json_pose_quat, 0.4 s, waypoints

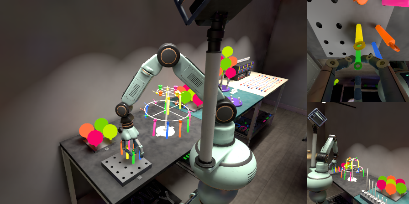R 270 327 884, -30 -1 -95, -45 -88 15, 43, tips 0 -14 147, 13 8 147, -51 30 147. Base. Camera -385 866 1579, 63 -65 -42, -70 -71 4
{"arm": {"position": [0.270, 0.327, 0.884], "rotation": [0.040, 0.959, -0.240, -0.145], "gripper": 0.043, "thumb": [0.000, -0.014, 0.147], "index": [0.013, 0.008, 0.147], "middle": [-0.051, 0.030, 0.147]}, "base": [0.000, 0.000, 0.000]}

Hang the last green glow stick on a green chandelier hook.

{"arm": {"position": [0.271, 0.327, 0.901], "gripper": 0.028, "thumb": [0.000, -0.010, 0.145], "index": [0.008, 0.003, 0.144], "middle": [-0.052, 0.030, 0.147]}}
